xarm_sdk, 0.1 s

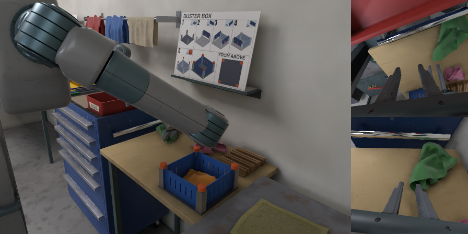R 584 98 895, 4 65 -76, 100 -6 0, 31. L 483 260 1041, -3 -42 -91, 100 -8 0, 45. Base. Camera -32 -847 1428, 54 77 -36, 82 -57 1
right.set_servo_cartesian([584.1, 98.1, 894.6, -179.8, -40.7, 86.2])
right.set_gripper_position(207)
left.set_servo_cartesian([483.5, 259.5, 1041.0, 179.7, 24.9, 85.1])
left.set_gripper_position(298)
base.move(0.0, 0.0, 0.0)

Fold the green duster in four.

right.set_servo_cartesian([584.2, 98.6, 875.5, -179.9, -40.7, 86.2])
left.set_servo_cartesian([483.5, 259.6, 1040.9, 179.7, 24.9, 85.1])
base.move(-0.2, 0.1, 0.0)
